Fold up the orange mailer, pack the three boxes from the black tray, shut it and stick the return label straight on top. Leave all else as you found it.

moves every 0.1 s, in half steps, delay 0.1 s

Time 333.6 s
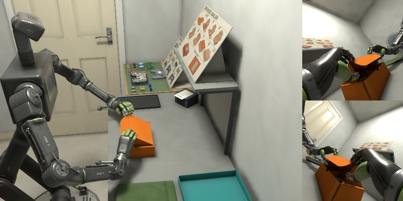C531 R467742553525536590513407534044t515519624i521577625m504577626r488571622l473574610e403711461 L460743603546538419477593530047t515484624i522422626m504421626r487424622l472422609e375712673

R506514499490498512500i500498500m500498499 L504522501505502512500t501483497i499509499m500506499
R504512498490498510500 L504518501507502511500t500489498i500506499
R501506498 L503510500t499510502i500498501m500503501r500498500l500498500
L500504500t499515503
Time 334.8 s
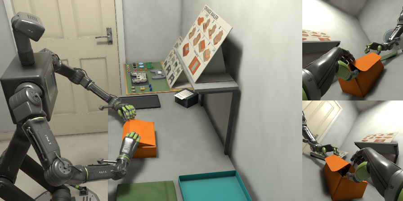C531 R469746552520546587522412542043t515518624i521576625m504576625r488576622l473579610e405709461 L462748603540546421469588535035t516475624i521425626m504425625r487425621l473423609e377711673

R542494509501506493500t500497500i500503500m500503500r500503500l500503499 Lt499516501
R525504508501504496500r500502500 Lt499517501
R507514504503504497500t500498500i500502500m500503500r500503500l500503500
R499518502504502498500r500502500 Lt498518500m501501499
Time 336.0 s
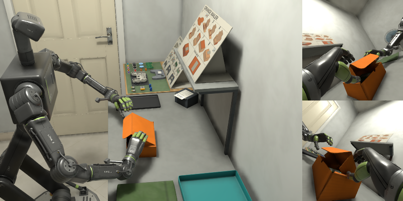C531 R479746554529542586519409538046t516521624i521581625m504581625r488582622l473584609e408713467 L457738609542547422467588535056t513497625i521425626m504426625r487425621l473423609e369703682

R496510502t499480500 L480480481521472509500t501496500
Rt499479500 L482486478522472511500t501498500i500502500
Rt499478499 L483490473521472512500t500497500i500501500
Rt499477499 L484492472520472511500
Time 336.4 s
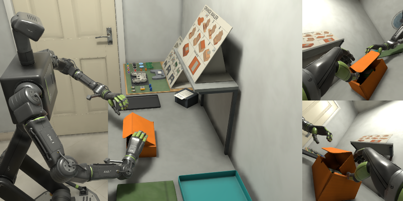C531 R479746554529542586519409538048t515519624i521581625m504581625r488582622l473584609e408713467 L452733605552563443451577540044t515484625i521425626m504426626r487425621l473423609e357701685

Rt499477499 L485494467519472508500
Rt499476499 L488502454515470507500
Rt500491500i500498500m500499500r500498500l500497500 L491512441511466506500e452608370
Rt500501500i500496500m500498500r500500499l499500500 L494518428506462505500e450604334
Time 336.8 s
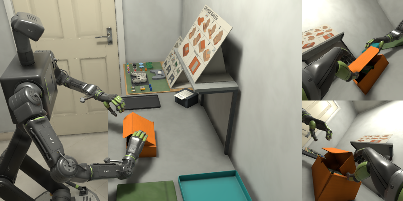C531 R479745554529541586519409537050t515517624i521581625m504581625r488582622l473584609e408713467 L449732598558573463437568537040t515481625i521426626m504426626r487425621l473423609e346717672

Rt500506499i500494500m500497500r500495500l500495500 L496522419502462504500e445586305
Rt500502500 L497524415500462503500
Rt500501500i500493500m500496500r500492500l500492500 L497522422502466501500e448520305
Rt500498501m500496500r500493500l500493500 L498512452502480501500
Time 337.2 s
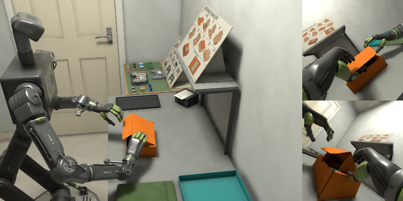C531 R479747554529542586519409538040t515524623i521579625m504579625r488578622l473580610e408713467 L448738583563576483426565519040t515481625i521426626m504426626r487425621l473423609e334735631

Rr500494500 L499502486
Rt500496501m500498500l500497500
Rr500498500 L499498504500500500500
Rt500495500
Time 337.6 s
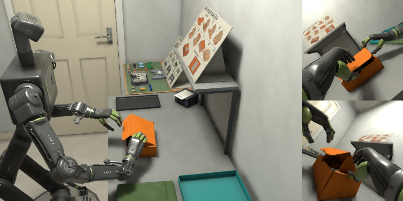C531 R479747554529542586519409538037t515524624i521577626m504575625r488571622l473573610e408713468 L447740576563577489424564513040t515481625i521426626m504426626r487425621l473423609e331735616

hold
hold
R497506503503502497500t500494501i500499500m500501500r500501500 L506512505500498497500
R496508505505504497500t500492501i500501500m500503500r500505500l500504500 L512522507498498496500
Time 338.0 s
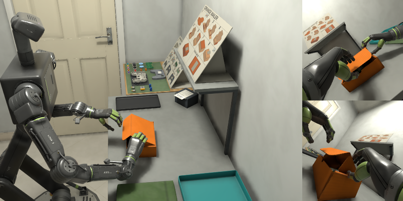C531 R479747554529542586519409538037t515524623i521576626m504574625r488569622l473572610e408713468 L447740576563577489424564513040t515481625i521426626m504426626r487425621l473423609e331735616

R496508505504502498500t499489501i500505500m500507500r500511500l500508500 L508518506e510502519
R498508506t499487501i500506500m500507500r500512500l500512500 Le523506550
Rt500485501i500506500r500509500l500509500 Le532506565
Rt499482501m500503500 Le541504567
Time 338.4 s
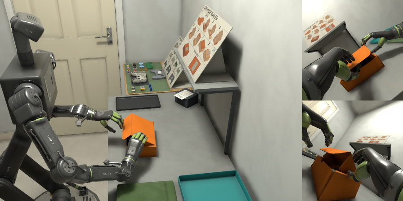C531 R479747554531538587518408534042t516524623i521580626m504580625r488579622l473580610e408715469 L449743577565576490425565512040t515481625i521426626m504426626r487425621l473423609e333736620

Rt499480501 Le547500569
Rt499478500 L500500500e554496570
Rt499475500i501501499m500501500r500501500l500502500 L502502501e555492566
R498516506501502498500t499473499i501502499m500502500r500502500 L505512504500500497500e534494538
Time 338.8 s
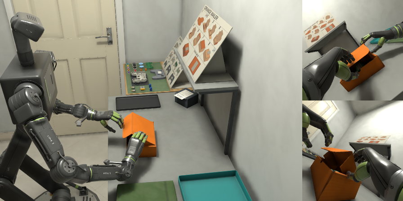C531 R479746554531538587518408534047t516521623i521584626m504583625r488583622l473585610e408714469 L449743577565575490426566511040t515481625i521426626m504426626r487425621l473423609e343736635

R496518507504502498500t499471499 L510522503499500494500e505498507
R494522508504502498500t498470498i500501500 L516524503499500489500e489502485
R496522507t499469498i499499500 L520522504497500482500e482504475
Rt499468497 L523524503497500479500m501499500e481506469
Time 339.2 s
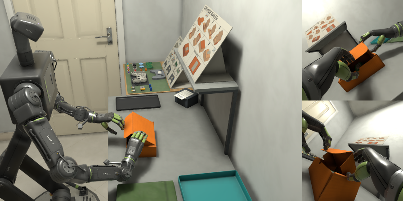C531 R479746554533534588516406531052t515518624i522586625m504585625r488585622l473587610e407715470 L451746577569572489429570511040t515481625i521426626m504426626r487425621l473423609e346735639

Rt499467497i500499501 L523524503497500479500e490506471
Rt500467496 L525522505495498478500e507504485
Rt500468496 L526520503495500478500e527502504
Rt501471496 L519510502497500485500m500499500
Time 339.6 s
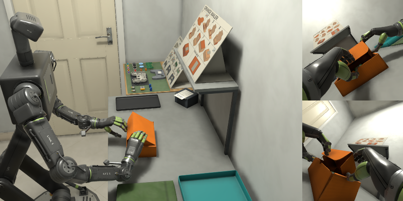C531 R479745554533534588516406530053t515517624i521585626m504585625r488585622l473587610e407716470 L456751578580559488442581509040t515481625i521426626m505426625r487425621l473423609e344736633

Rt501473497 L509502502
Rt501476497
Rt500476499m500499500 Lm499499500
Rt499475500i500492500m500496500r500495500l500495500
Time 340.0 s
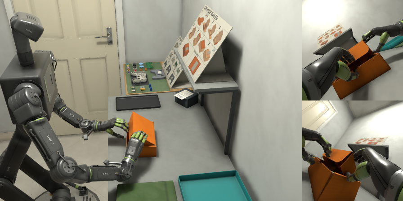C531 R479746554533534588516406530052t516518623i521585626m504585625r488585622l473587610e407716470 L458752578584553488448585508040t515481625i521426626m505426625r487425621l473423609e347737635

Rt499489502i499485498m501492499
Rt499495502i499483498m501492499
Rt499488501i500491499m500497500 Lr500500501
Rt500498501i500480498m500482499r500488500l500488500 L505500504
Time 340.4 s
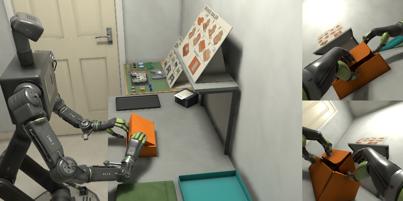C531 R479747554533535588516406531039t516522624i520576625m504578624r488581622l473582610e407716471 L458752577584553488448585508040t515481625i521426626m504426625r487425621l473423609e347737635

Rt500492501i500482499m500482500r500476500l500477500 L505500504m500499501
Rt499491501m500483500r500477500l500477499 L505500504r500499500
Rt499491500i500487499m500489500r500481499l500482499
Rt500490500i500490499r500489499l500490499 Lr500498500
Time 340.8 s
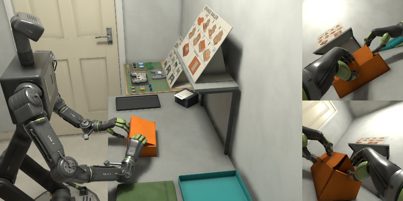C531 R479747554533534588516406531021t516525624i521563625m504560624r487560622l472562610e407716471 L459752578584553488448585508040t515481625i521426626m504426625r488426622l473423609e348737635

Rt500489501i500492499m500496500 Lm501497501
Rt500488501
Lr500497500
R497512503490498502500i500498499m500502500r500503501l499502501 L502502501500502500500
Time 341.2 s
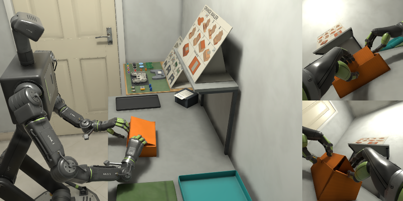C531 R479747555533534588516406530017t515524623i521558626m504554625r487549621l472552609e407716471 L459752578584553488448585508040t515481625i521426626m504427625r488426622l473423609e348737635

R498512506479492503500i500508500m500512501r500509501l496513502 L500506503498504499500m500496501
R498512506473490504500t500493502i500513500m500517501r499523502l499518501 L501510506
R496512507471490504500i500511499m500518500r500524500l501520500 L499512507500502497500
R495512506471488504500t500494502i500507499m500508499r501510499l502510499 L499514507500504497500m499498501
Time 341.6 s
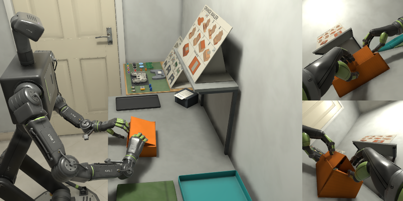C531 R479748555528547584516411544025t515528623i521568626m504567626r487565623l470566611e409713469 L459753579584552486449585508041t515481625i521426626m505424625r488424621l473423609e348736637

R496510505472488503500t500491502m500502500r501503499l502505499 L501512506r500501500
R498510506472490503500t501494502i500497500m500495500r500496499l501497499 L501512506500502500500
R496508507471490504500t501492503 L499512504500502500500m499500500
R496508505476492504500t501500501i500498500m500500499r500496500l500496500 L499508504498502499500r500501500
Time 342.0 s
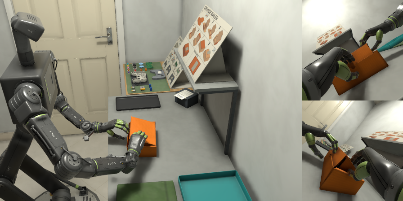C531 R478749556520563575513423562025t515531623i521571625m504570625r488570622l473572609e415705465 L458755579585550484450586509041t515481625i521426626m504424626r488424622l473423609e350735640

R496510502t501502500m500502500
Rm500502500
Rt500502500i500495499m500498500r500497500l500498500 Lm500499500
hold
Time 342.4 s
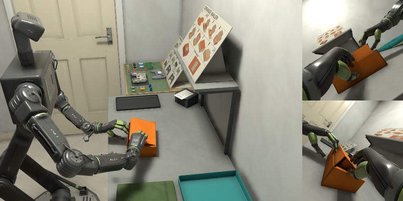C531 R478750556518569571512427568023t515534623i521572625m504571625r488567622l473569609e417701464 L458756580585550483451587509040t515481625i521426626m503425625r488425621l473423609e351735641

Rt500500501
Rt500499500 Lm501499501r499499500
Rt500498500i500496499
Rt500496500m500501500
Rt500496501i500498500 L492488501502502507500
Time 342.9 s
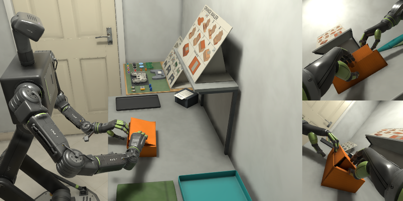C531 R478750556518569570512427568021t515534623i521572625m504569625r488565622l473568609e417701464 L458756580585550483451587509040t515481625i521426626m504426625r487426621l473423609e351735641

L480472502503502515500r500498501
Rt500498501i500496500 L482464503505502519500r500499500
Ri500496500 L493460505504500517500r501500500
Ri500497499 L503458503503500515500m500501500
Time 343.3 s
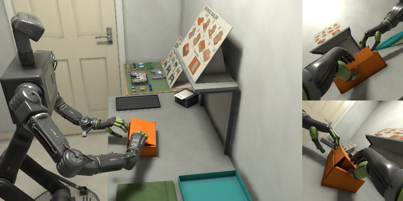C531 R478750556517569570512427568022t515534623i521572625m504570625r488565622l473568609e417701464 L456752580579559484442581511041t515481625i521426626m504425626r487424622l473423609e343735637

Rt500496501 L514460501505500519500
Ri500498500 L523468501505502525500
Rt500495501 L531488500506502528500
R496502502t500496501 L536508501507502526500
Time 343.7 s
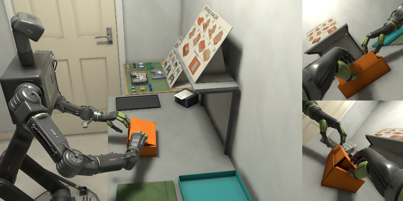C531 R478750556518569571512427568022t515534623i521571625m504570625r488565622l473568609e417701464 L458744580570570485431571514040t515481625i521426626m504426626r488425621l473423609e350735641

R496486492t500499500i500499499 L523516501504500517500
R495466481i500501499m500501500r500501500l500501500 L504518501502500507500
R495446468t500499500i500504500m500503500r500503500l500503500 L494516501
R495442459t500488500i500509500m500508500r500510500l500512500 L494520501499500502500m500500499
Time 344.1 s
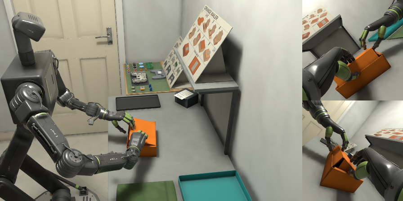C531 R478746554517569570512428568023t515532623i521570625m504570625r488565622l473568609e417698461 L463747580560579488423561516040t515481625i521425626m504426626r488425621l473423609e360734644

R492452450t500486501i500504500m500506500r500510500 L497520500500500503500
R490464440t500488501i500502500r500509500 L497520500
R488472436 L499520502m499500500
R487476437t500497500 L497520503500500503500
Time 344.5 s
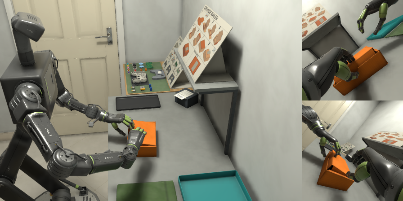C531 R477736543517569570512428568042t515520624i521577625m504577625r488576622l473579609e413691452 L463752580559580488422560517041t515481625i521425626m504425625r488425621l473423609e359734643

R491484461 L496518502i500500499
R496494489 L496518502
L499512502
Lm501502500
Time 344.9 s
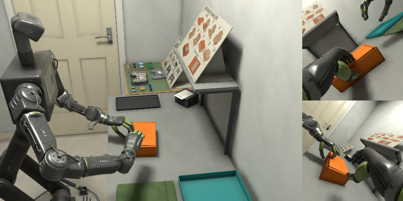C531 R475733534517569570512428568045t515517624i521577625m504577625r488578622l473580609e409687448 L462756580558581488421559517041t515481625i521426625m503424625r488425621l473423609e358735642

L499500502i500500501
hold
L499500502499500502500
Lm500502500
hold
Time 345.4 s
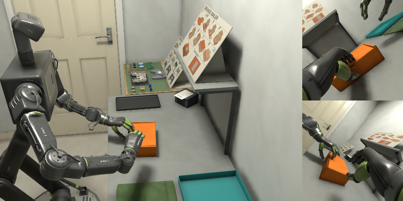C531 R475733534517569570512428568045t515517624i521577625m504577625r488578622l473580609e409687448 L462757580558581488421559516041t515481625i521426626m504425625r488425621l473423609e358735642

hold
hold
hold
R497496503
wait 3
L497486500
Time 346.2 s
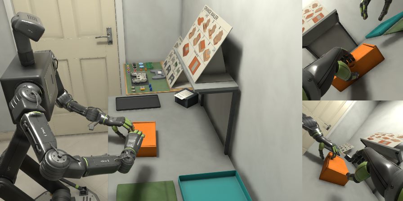C531 R475733534517569570512428568045t515517624i521577625m504577625r488578622l473580609e409687448 L462757580558581488421559516041t515481625i521426626m504425625r488425621l473423609e358735642

L495468503
L490438518
R496498502 L484420536m500499500e514480553
L485426560e508470569
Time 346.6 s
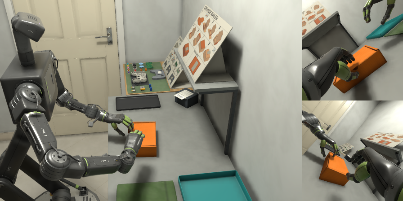C531 R475733534517569570512428568045t515517624i521577625m504577625r488578622l473580609e409687448 L461750582557581488421559516040t515481625i521426626m504427625r488425621l473423609e359734645

L488444581501496498500r500501500l500501500e494464573
L490460590501486496500
R499498502 L493476587501476493500
L496488577503470490500
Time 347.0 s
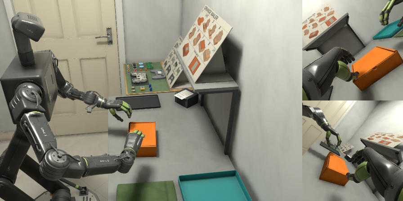C531 R475733534517569570512428568045t515517624i521577625m504577625r488578622l473580609e409687447 L459737598559580491421560513040t515481625i521426626m504426625r488425621l472423609e357727659

L497494567503468490500t500499500i500501500m500501500
L498498563503466490500e464514471
L500500562503464490500e473516467
L499500564503464490500e475516464
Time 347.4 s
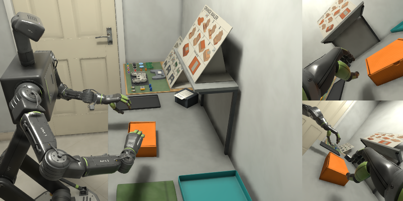C531 R475733534517569570512428568045t515517624i521577625m504577625r488578622l473580609e409687448 L458735614565576507424565496039t515481625i521426626m504426625r488425621l472424609e348728656

L498500563505466488500t500499500i500501500m500501500r500501500l500501500e478516464
L499500564505466488500e485514465
L500498562503466490500e492514465
L500498562503466490500e500512466
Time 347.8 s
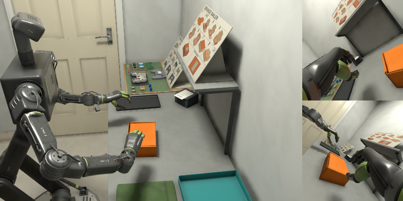C531 R475733534517569570512428568045t515517624i521577625m504577625r488578622l473580609e409687448 L459735629567570526434572478038t515480625i521427626m504427625r488426621l472424609e343732649

L500500562503466490500t500499500r500501500e504512470
L499500564503466490500e510512472
L499498558503468490500e513510475
L499498536502480494500
